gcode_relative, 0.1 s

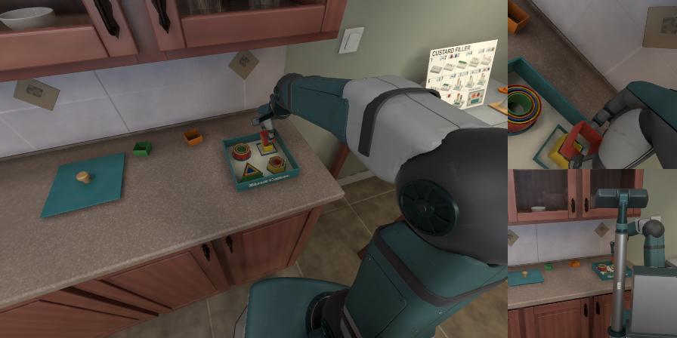R 542 194 988, 2 -5 -100, 91 41 0, 22, tips 15 21 125, 15 71 126, 6 43 72. Base. Head 6 50. Camera 17 181 1426, 64 7 -76, 11 -99 0

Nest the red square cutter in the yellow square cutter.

G91 G1 X0.3 Y0.2 Z-4.9 A0.4 B0.1 C-0.5 S18.2
